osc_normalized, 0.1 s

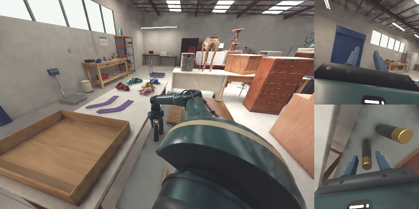R 402 -629 159, -3 1 -100, -51 -86 0, 52. L 521 260 686, 89 -9 46, -10 -100 0, 42. Base. Head -60 29. Camera 75 -79 685, 44 -76 -48, -87 -50 0

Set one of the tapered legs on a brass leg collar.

[0.000, 0.000, -0.017, 0.000, 0.000, 0.000, 0.06, 0.000, 0.000, 0.000, 0.000, 0.000, 0.000, 0.24, 0.000, 0.000, 0.000, 0.000, 0.000]
